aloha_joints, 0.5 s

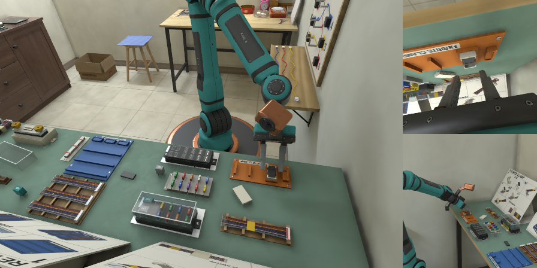R joints -23 -17 136 -58 32 79, 564 105 50, 74 -18 -65, 23 97 -1, 39. Camera 984 -105 560, -75 2 -66, 7 100 -4
[-0.403, -0.304, 2.376, -1.016, 0.561, 1.383, 0.35]

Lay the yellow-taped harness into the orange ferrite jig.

[-0.229, -0.307, 2.348, -0.527, 0.334, 0.652, 0.35]
